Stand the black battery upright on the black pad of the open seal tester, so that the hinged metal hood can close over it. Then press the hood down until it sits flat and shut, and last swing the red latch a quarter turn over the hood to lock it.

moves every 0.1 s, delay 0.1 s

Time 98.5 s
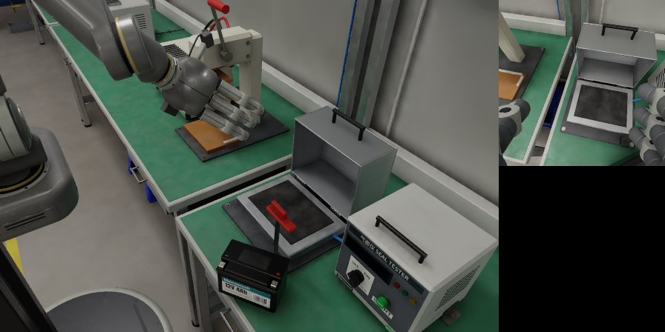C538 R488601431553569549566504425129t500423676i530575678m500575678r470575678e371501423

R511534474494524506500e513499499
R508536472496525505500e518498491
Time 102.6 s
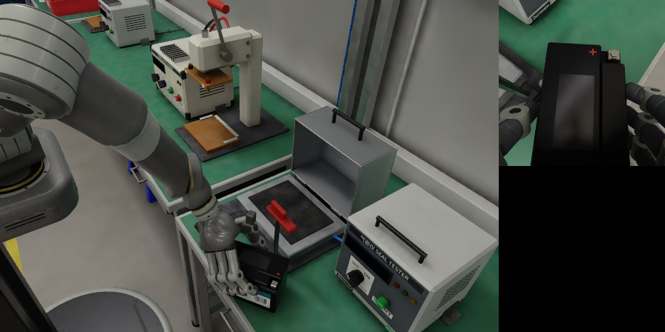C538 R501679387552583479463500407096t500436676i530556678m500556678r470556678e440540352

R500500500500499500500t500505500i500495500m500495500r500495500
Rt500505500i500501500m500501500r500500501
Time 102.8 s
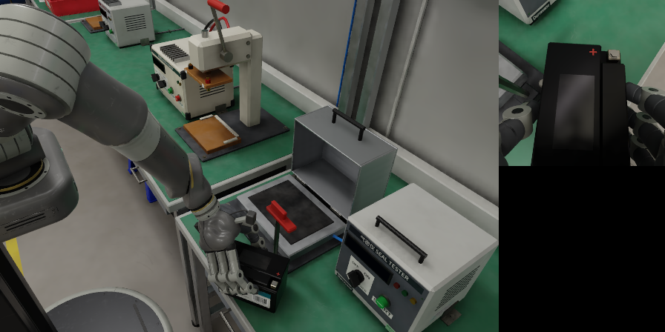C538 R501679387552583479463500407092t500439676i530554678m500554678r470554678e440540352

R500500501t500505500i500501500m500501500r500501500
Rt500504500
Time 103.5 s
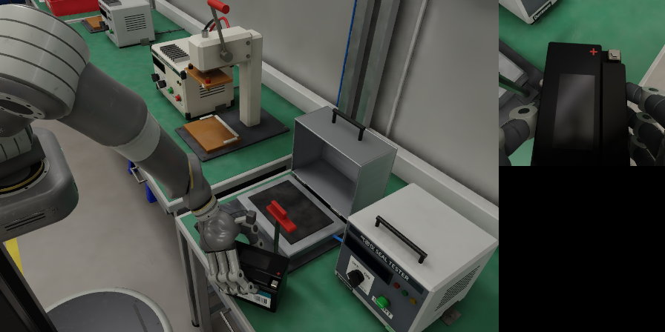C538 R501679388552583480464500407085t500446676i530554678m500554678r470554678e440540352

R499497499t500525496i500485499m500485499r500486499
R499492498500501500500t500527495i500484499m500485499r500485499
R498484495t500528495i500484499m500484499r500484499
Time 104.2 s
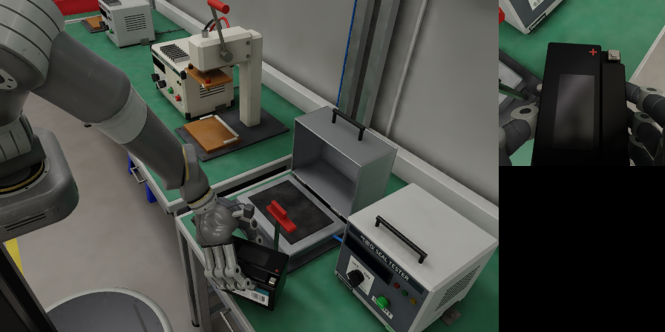C538 R500670384551583478460500408081t500448676i530552678m500552678r470552678e432530354

R494448488500505500500e454458529
R495446491500506500500e453460539
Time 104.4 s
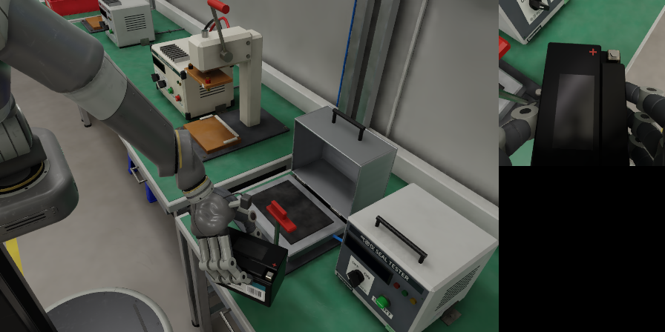C538 R498659381550583476457500410081t500448676i530552678m500552678r470552678e423521359

R497445495499506499500e454465548
R502446503499506499500e460472550
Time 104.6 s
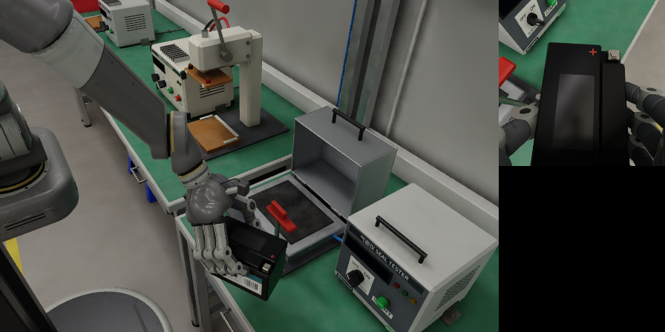C538 R497648379549583474453500412081t500448676i530552678m500552678r470552678e412512366

R505448511500507500500e467480546
R509455520500507500500e481488535
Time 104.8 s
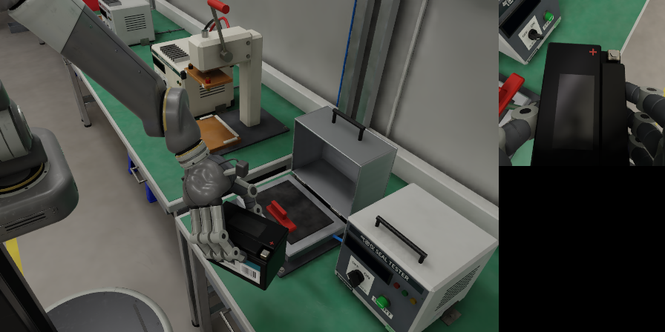C538 R497637379548583471449500414081t500448676i530552678m500552678r470552678e403505377

R512463529500506500500e494495522
R516472539500506499500e510502508
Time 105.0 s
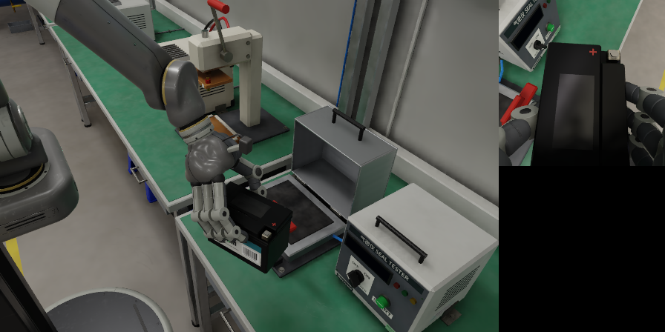C538 R499627383546583469444500417081t500448676i530552678m500552678r470552678e398502384

R519479546500507499500e524508498
R521485549500506500500e536512497
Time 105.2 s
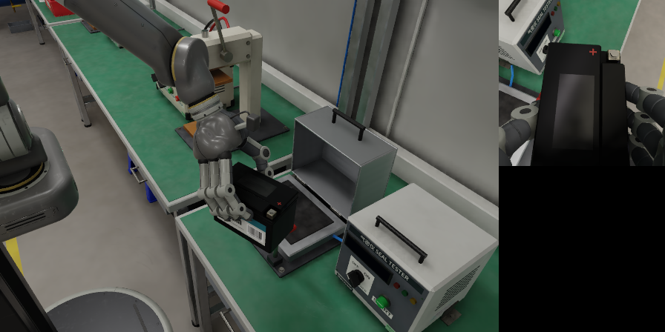C538 R502621391545583466440500420081t500448676i530552678m500552678r470552678e399502386

R521489549500506500500e540513501
R520492549500506499500
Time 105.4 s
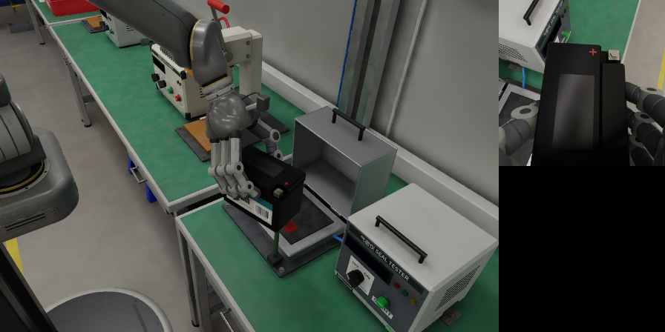C538 R506618402542583464436500423081t500448676i530552678m500552678r470552678e407505385

R519495548500506499500
R518501546500506499500
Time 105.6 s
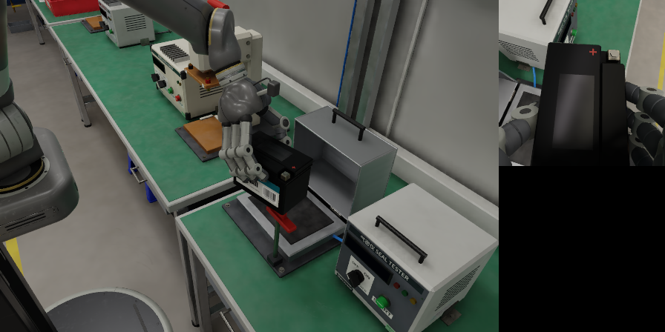C538 R511617412541583462432500427081t500448676i530552678m500552678r470552678e417508386

R517510541500506500500
R515519535500506500500
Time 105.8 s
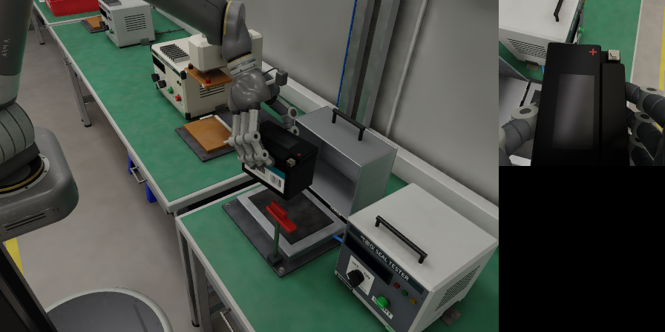C538 R514617420539583460429500429081t500448676i530552678m500552678r470552678e426512390

R514528530500506499500e538528519
R511536525500506499500e537531518
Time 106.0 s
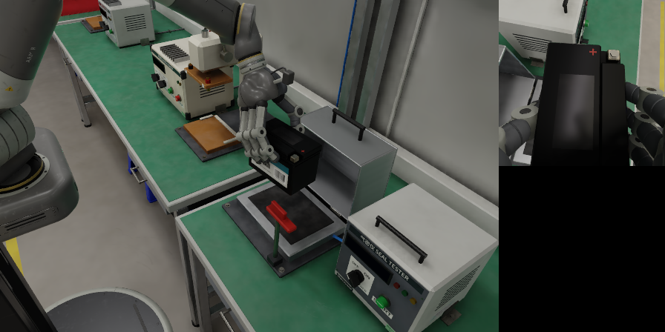C538 R519623431536583458425499434081t500448676i530552678m500552678r470551678e435518395

R510543520500506499500
R508546516501505499500
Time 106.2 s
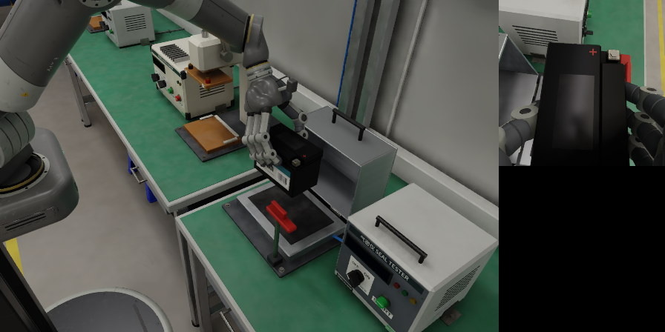C538 R521629435535583456422499437081t500448676i530552678m500552678r470551678e444526399

R507545513501504499500
R506540511500504499500e522530514
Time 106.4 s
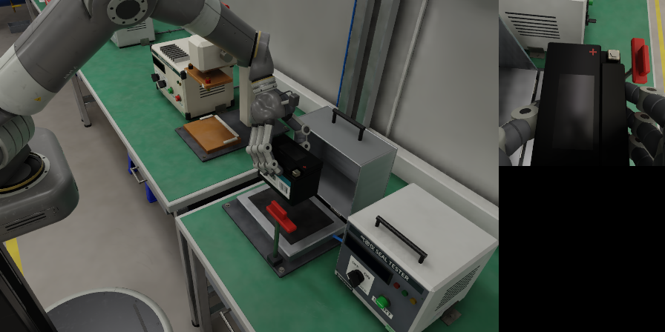C538 R523642440532583454419499442081t500448676i530552678m500552678r470552678e451533404

R505534509500503499500e518527511
R504527506
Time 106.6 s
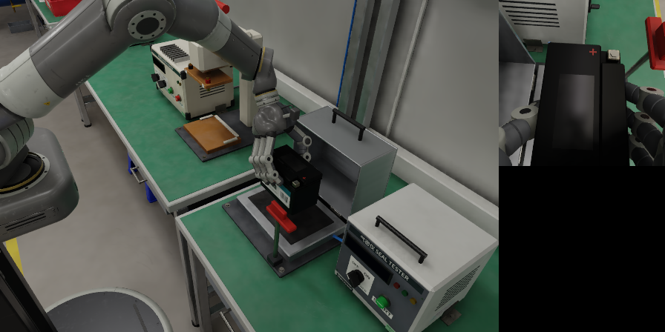C538 R525652443531583453417499445081t500448676i530552678m500552678r470552678e456540408

R502518504501500500500
R501511502
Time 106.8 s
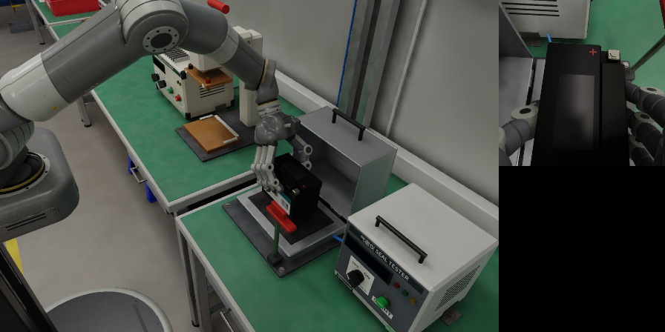C538 R526658444530583452416499446081t500448676i530552678m500552678r470552678e459545410

R500506501
R500502501500500499500
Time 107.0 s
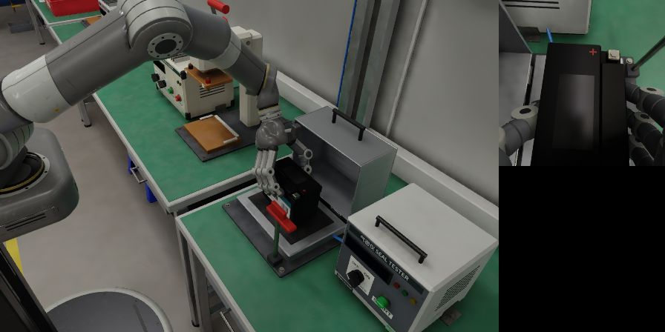C538 R527663445530583453416500446081t500448676i530552678m500552678r470552678e461547411

hold
hold
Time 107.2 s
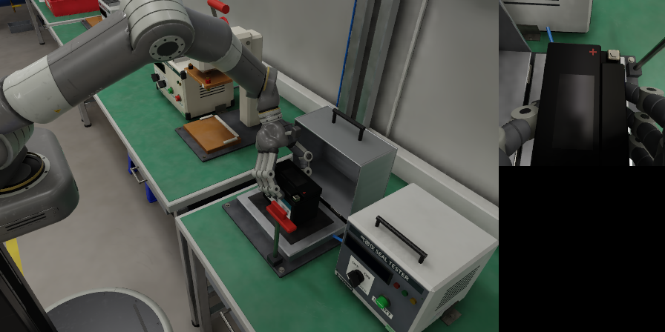C538 R527664445530583453416500446081t500448676i530552678m500552678r470552678e461548412

hold
hold
hold
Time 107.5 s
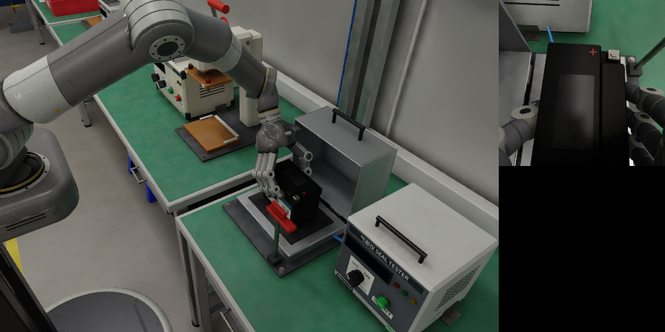C538 R527664445530583453416500446081t500448676i530552678m500552678r470552678e461548412

R498496500
hold
R499496501
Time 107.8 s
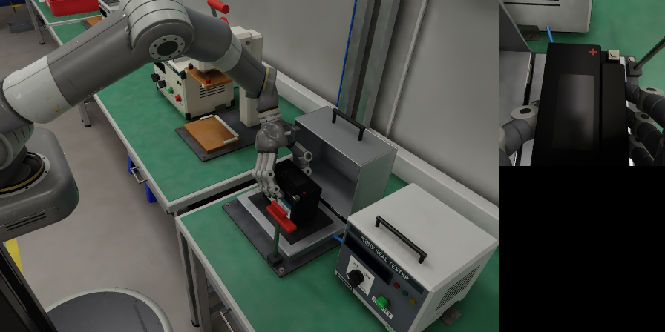C538 R527664445530583453416500446081t500448676i530552678m500552678r470552678e461548412

hold
hold
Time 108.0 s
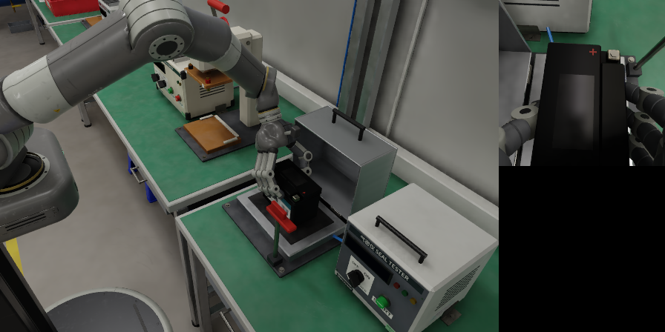C538 R527664445530583453416500446081t500448676i530552678m500552678r470552678e461548412

R499501500500499500500
R500506500500498500500
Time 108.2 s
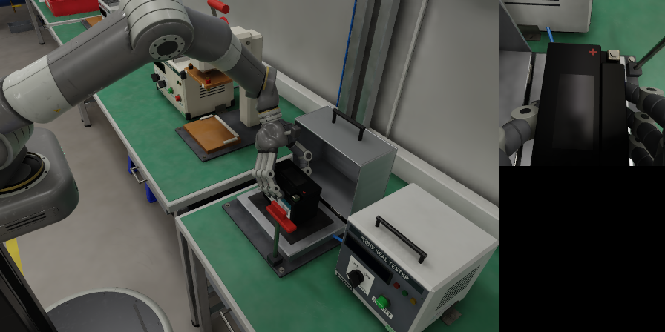C538 R527664445530583453416500446081t500448676i530552678m500552678r470552678e461548412

R500508500
R500505500
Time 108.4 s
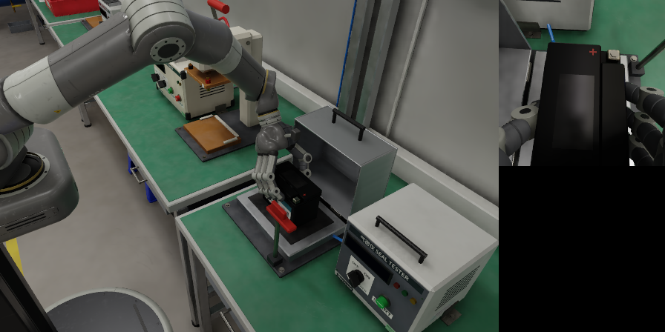C538 R527667445531583453417500445081t500448676i530552678m500552678r470552678e461549412

R499501500
hold
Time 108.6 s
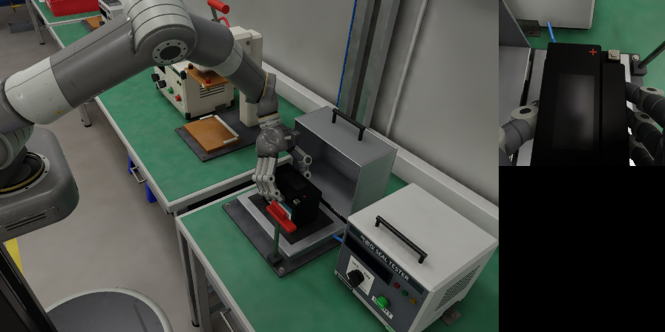C538 R527668445531583453417500445081t500447676i530552678m500552678r470551678e462550412

hold
R499501499t500515499i500492500m500492500r500492500
R499500499t500501500i500500501m500500501r500500501
R499496500t500499500i500502500m500502500r500502500
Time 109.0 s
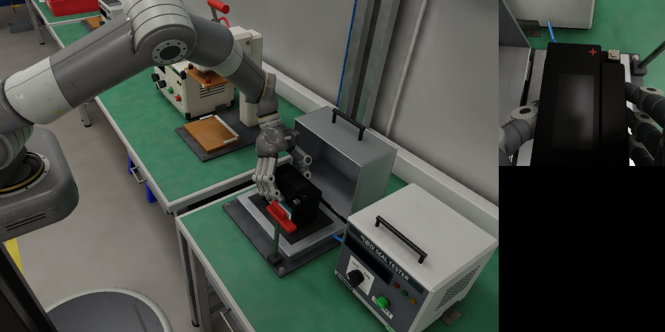C538 R527668445531583453417500445081t500447676i530552678m500552678r470551678e462550412

R498492500t500498500i500503500m500503500r500503500
R497484500t500497500i500504500m500504500r500504500
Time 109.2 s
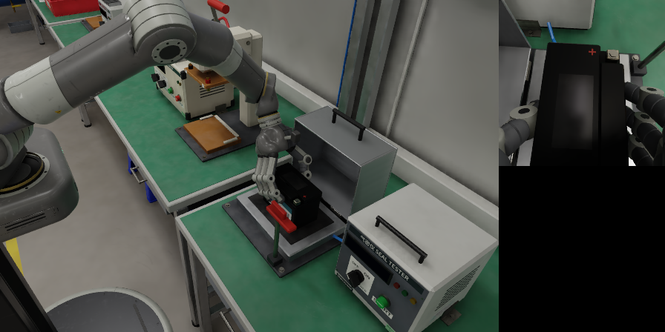C538 R527667445531583453417500445084t500445676i530553679m500553679r470553679e462550412

R495478500t500492500i500508500m500507500r500507500e493487495
R493471500t500488500i500510500m500510500r500510500e490482493
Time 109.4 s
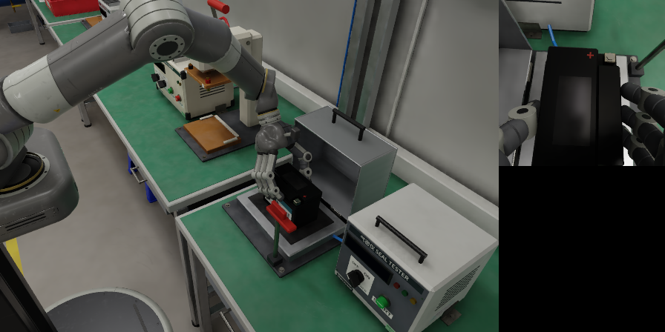C538 R527664445531583453417500445088t500443676i530555678m500554678r470554678e461547412

R492466500t500488499e486478494
R492467499e485478495
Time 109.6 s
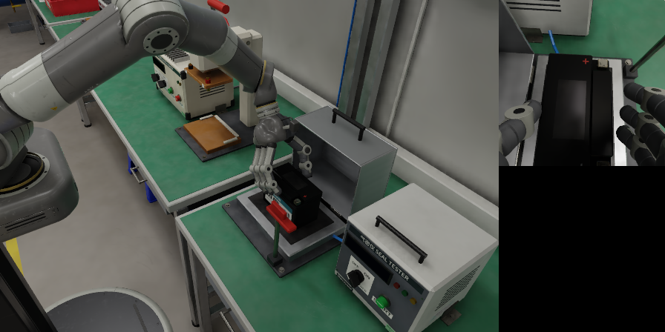C538 R525658445531583454417500445099t500437676i530560679m500559679r470559679e458543410

R492473498t500498500e487482496
R495481498t500502500e491488497
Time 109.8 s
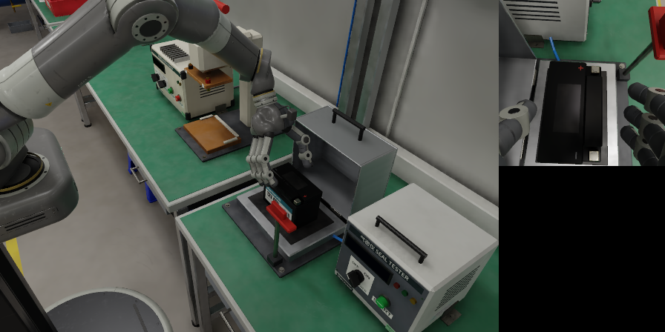C538 R523650445531583454417501445109t500431676i530564678m500564678r470563679e455538409

R497488499
R498495500
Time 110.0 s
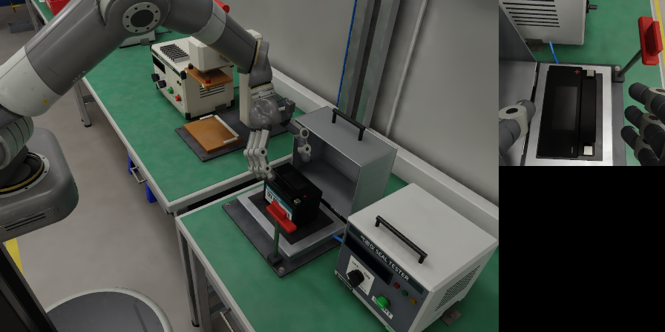C538 R522646444531583454417500445109t500431676i530564678m500564678r470564679e453535408

hold
hold
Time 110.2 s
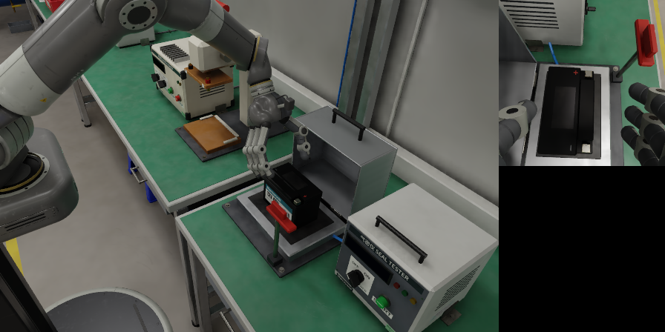C538 R521644444531583454417500445108t500433676i530564678m500564678r470564679e452534408

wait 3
R501500500
hold
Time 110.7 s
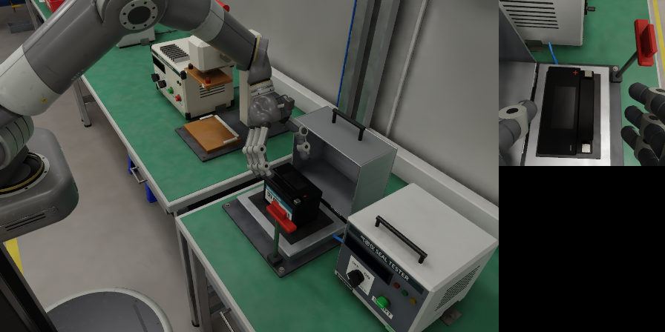C538 R521644444531583453417500445108t500433676i530564678m500564678r470564679e452534408

hold
hold
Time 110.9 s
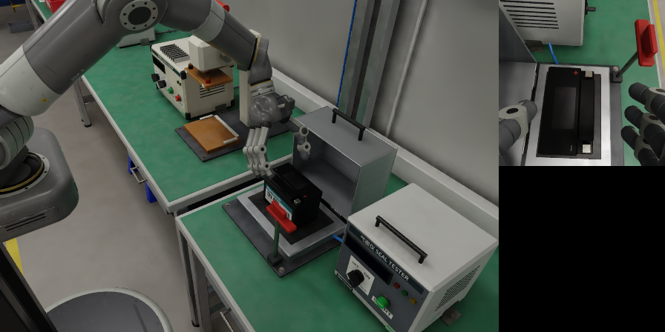C538 R522645444531583453417500445108t500433676i530564678m500564678r470564679e452535408

R501498500499497501500t500509501i500493500m500493500r500493500
R502495501499493502500t500513501i500489500m500489500r500489500
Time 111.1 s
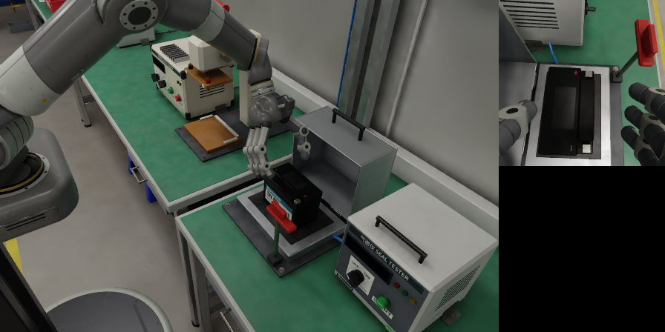C538 R522644444531583453417500444108t500433676i530564678m500564678r470564679e452535408

R504490501498488503500t500512500i500489500m500489500r500489500
R506486501496482504500i500489500m500489500r500489500
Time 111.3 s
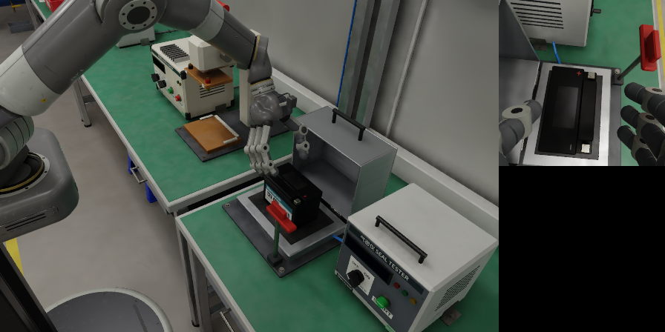C538 R522643445533583455421498439093t500441676i530557678m500557678r470557678e452534407

R508483502495477505500t500504500i500488500m500488500r500489500e496494483
R510480502494473506500t500504500i500488500m500488500r500488500e496494479
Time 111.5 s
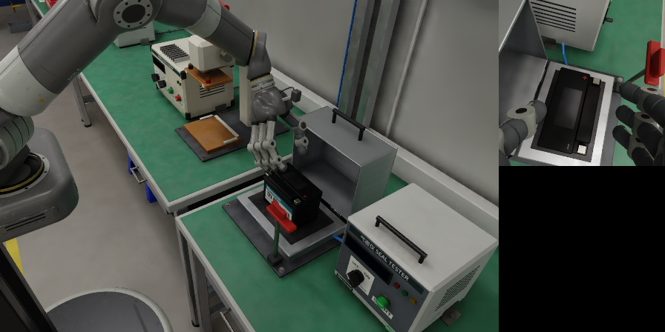C538 R524639445537582457432492427083t500445676i530551678m500551678r470551678e451533405

R511478502494471506500t500506500i500488500m500488500r500488500e494494478
R510478502493471505500t500511500i500488500m500488500r500488500e493494478
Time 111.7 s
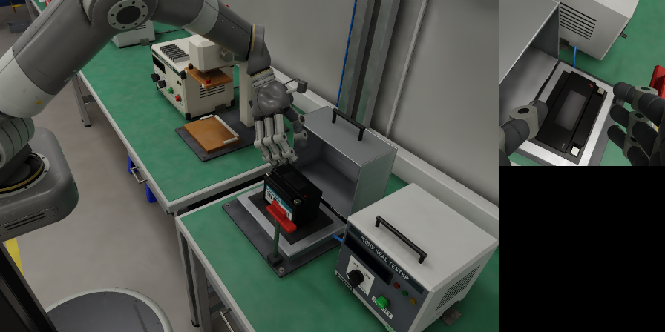C538 R527635446542582462450486415074t500446676i530544678m500544678r470544679e450532400

R510478502492471505500t500511500i500488500m500488500r500487500e494495478
R511479502492471504500t500512500i500487500m500487500r500487500e495497477
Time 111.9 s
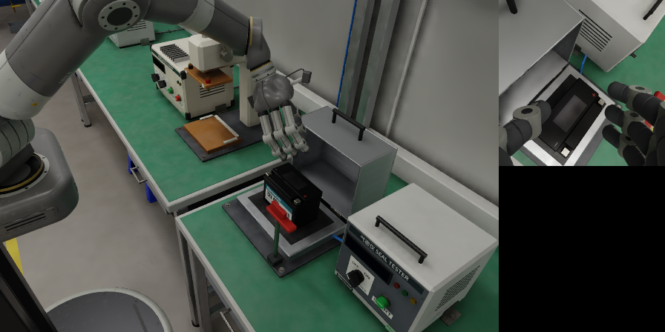C538 R529630446547582467471479407062t500452676i530537678m500537679r470537679e449530396

R511481503492471504500t500512500i500494500m500494500r500494500e496500477
R512482504492471504500t500512500i500494500m500494500r500494500e497503477
